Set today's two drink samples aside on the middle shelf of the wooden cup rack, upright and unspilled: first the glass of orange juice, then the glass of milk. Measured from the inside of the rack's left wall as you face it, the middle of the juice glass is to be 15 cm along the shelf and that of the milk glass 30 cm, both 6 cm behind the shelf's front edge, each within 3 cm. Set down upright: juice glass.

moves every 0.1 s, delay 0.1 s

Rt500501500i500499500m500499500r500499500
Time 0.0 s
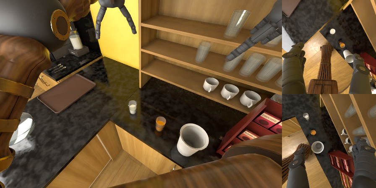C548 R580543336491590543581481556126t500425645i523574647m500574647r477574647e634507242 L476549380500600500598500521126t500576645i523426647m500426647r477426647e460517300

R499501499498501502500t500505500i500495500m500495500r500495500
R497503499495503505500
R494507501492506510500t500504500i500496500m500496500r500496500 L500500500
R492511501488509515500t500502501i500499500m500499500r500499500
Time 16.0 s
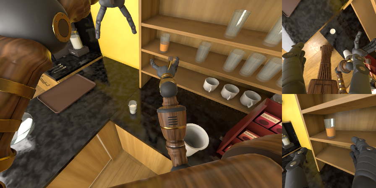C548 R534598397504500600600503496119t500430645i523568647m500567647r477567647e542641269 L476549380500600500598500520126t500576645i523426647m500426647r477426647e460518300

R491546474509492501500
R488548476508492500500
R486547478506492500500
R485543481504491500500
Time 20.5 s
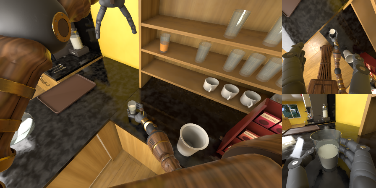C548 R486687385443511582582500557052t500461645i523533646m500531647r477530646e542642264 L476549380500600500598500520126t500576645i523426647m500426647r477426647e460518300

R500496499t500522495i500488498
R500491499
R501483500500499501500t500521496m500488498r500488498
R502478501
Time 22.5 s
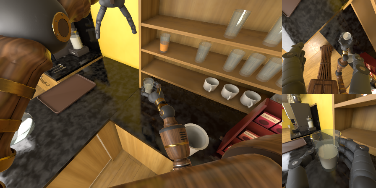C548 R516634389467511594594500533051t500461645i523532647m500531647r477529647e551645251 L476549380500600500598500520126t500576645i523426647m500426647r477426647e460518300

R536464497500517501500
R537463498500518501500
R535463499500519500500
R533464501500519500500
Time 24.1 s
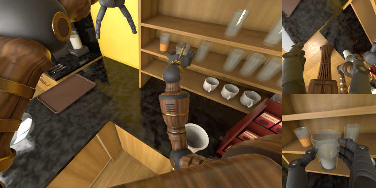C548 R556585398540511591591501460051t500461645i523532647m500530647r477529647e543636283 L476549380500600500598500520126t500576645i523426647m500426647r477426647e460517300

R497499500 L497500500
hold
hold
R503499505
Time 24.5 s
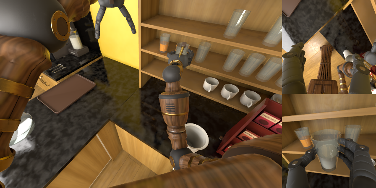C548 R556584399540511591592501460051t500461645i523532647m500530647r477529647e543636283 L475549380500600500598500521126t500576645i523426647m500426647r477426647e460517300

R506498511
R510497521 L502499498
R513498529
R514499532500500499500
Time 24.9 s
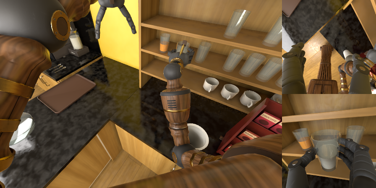C548 R558584404540511591592501460051t500461645i523532647m500530647r477529647e547634288 L475549380500600500598500521126t500576645i523426647m500426647r477426647e460517300

R513500531
R512500527
R510500523
R508501518
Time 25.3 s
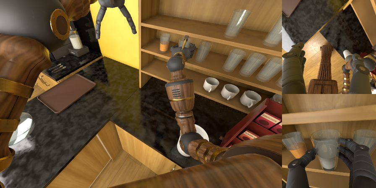C548 R564585418540511591591500460051t500461645i523532647m500530647r477529647e555629297 L476549380500600500598500520126t500576645i523426647m500426647r477426647e460516299

R506504514
R504507509499500500500
R502509504
R500506501
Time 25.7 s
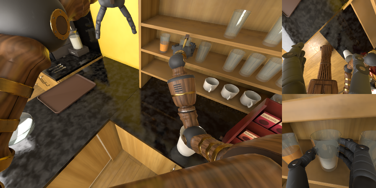C548 R567587425540512591591500459051t500461645i523532647m500530647r477529647e558626301 L476549380500600500598500520126t500576645i523426647m500426647r477426647e460516300

R500504499
hold
hold
hold
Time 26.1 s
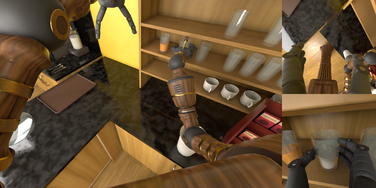C548 R567589426540512591591500460051t500461645i523532647m500530647r477529647e559626301 L476549380500600500598500520126t500576645i523426647m500426647r477426647e460517300

hold
Rt500514498i500493499m500492499r500492499 L500499499
R499500499t500505500i500497500m500497500r500497500
Rt500499500i500501500m500501500r500501500
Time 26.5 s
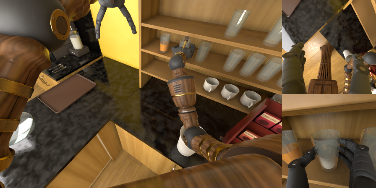C548 R567589425540512591591500460051t500461645i523532647m500530647r477529647e559626301 L476549380500600500598500520126t500576645i523426647m500426647r477426647e460517300

R500499500t500498500i500502500m500502500r500502500
R501499499t500497500i500503500m500503500r500503500
R500499498t500496500i500504500m500504500r500504500
Rt500489500i500512500m500514500r500515500
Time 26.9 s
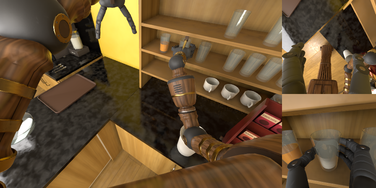C548 R568589425540512591591499459056t500458645i523534647m500533647r477531647e559626301 L476549380500600500598500520126t500576645i523426647m500426647r477426647e460518301

R499499497
R496499493t500495499r500511499
R494499488t500501500m500504499
R490498479
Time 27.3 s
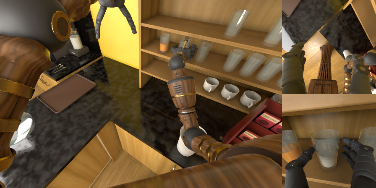C548 R567589424540512591591499459077t500450645i523545647m500545647r477544647e558627300 L476549380500600500598500520126t500576645i523426647m500426647r477426647e460517300

R487497471
R484497464
R483496460
R483494461
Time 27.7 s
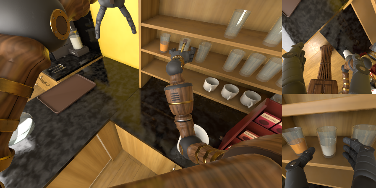C548 R561588412540512591592500460076t500452645i523546647m500546647r477546647e552632292 L475549380500600500598500520126t500576645i523426647m500426647r477426647e460517300

R484492465
R488490472
R492489481
R496492489
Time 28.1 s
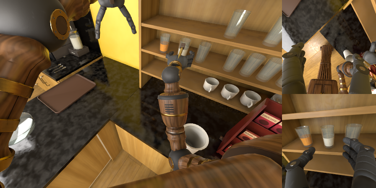C548 R555585397540512591592499460076t500452645i523546647m500546646r477546646e541636282 L475549380500600500598500520126t500576645i523426647m500426647r477426647e460517300

R498495495
R500497498
hold
hold
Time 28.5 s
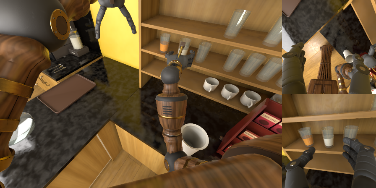C548 R553582394540512591591499460076t500452645i523546647m500546646r477546646e537636280 L475549380500600500598500520126t500576645i523426647m500426647r477426647e460517300

hold
hold
hold
hold
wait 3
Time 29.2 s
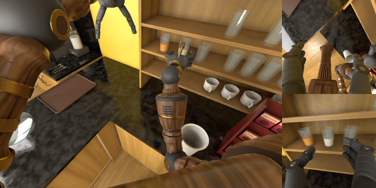C548 R553582394540512591591499460076t500452645i523546647m500546646r477546646e537636280 L476549380500600500598500520126t500576645i523426647m500426647r477426647e460517300

R500499499
R500499499 L501499499
R499499500 L500500500
R499500501 L499501501
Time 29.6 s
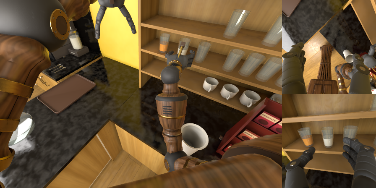C548 R553582394540512591592499460076t500452645i523546647m500546646r477546646e537636281 L475548380500600500598500521126t500576645i523426647m500426647r477426647e460517300

hold
hold
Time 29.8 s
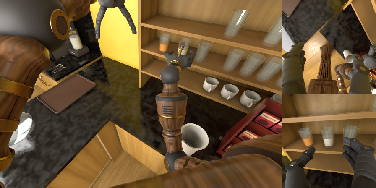C548 R553582394540512591592499460076t500452645i523546647m500546646r477546646e537636280 L475549380500600500598500521126t500576645i523426647m500426647r477426647e460517300

hold
hold
hold
hold
hold
hold
L501499499
hold
hold
hold
hold
hold
hold
hold
hold
hold
hold
hold
hold
hold
hold
hold
L500499498
R500499499
hold
hold
L501500501
hold
hold
L499499498
hold
hold
hold
hold
hold
hold
R500499499
hold
hold
hold
hold
hold
hold
hold
hold
hold
hold
hold
hold
hold
L500499499
hold
L499500500
R499500501
L499500500
hold
hold
hold
hold
hold
hold
hold
hold
hold
hold
hold
hold
hold
hold
hold
hold
hold
hold
L501499499
R501499498
L501500499
R501500501
L500499500
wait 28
L500499498
L500499498
L499499499
L498500501
hold
hold
hold
L501499498
R502499498 L501499498
hold
hold
hold
hold
hold
hold
hold
hold
hold
hold
hold
hold
hold
hold
hold
hold
R500499499
R501500500
hold
hold
hold
hold
L499499498
done
